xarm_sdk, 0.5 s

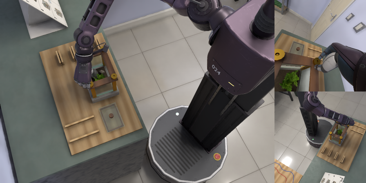R 400 -364 1039, 0 0 -100, 70 71 0, 9, tips 10 23 105, 13 53 105, 5 37 59, -8 34 53, -18 34 48. Base. Camera 592 127 2066, -28 -31 -91, -77 64 2
arm.set_servo_cartesian([400.0, -364.0, 1039.0, 179.8, -0.1, 135.4])
arm.set_gripper_position(99)
arm.move_thumb(10.4, 22.8, 104.7)
arm.move_index(12.7, 52.9, 105.5)
arm.move_middle(5.2, 36.6, 59.1)
arm.move_ring(-8.4, 33.7, 53.2)
arm.move_little(-18.3, 34.0, 48.0)
base.move(0.0, 0.0, 0.0)

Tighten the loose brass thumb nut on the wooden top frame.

arm.set_servo_cartesian([399.0, -363.1, 1039.7, 179.8, -0.1, 135.4])
arm.set_gripper_position(151)
arm.move_thumb(1.1, 20.4, 104.7)
arm.move_index(23.6, 54.7, 105.6)
arm.move_middle(5.2, 36.6, 58.7)
arm.move_little(-18.0, 34.0, 47.6)
base.move(-0.2, 0.1, 0.0)
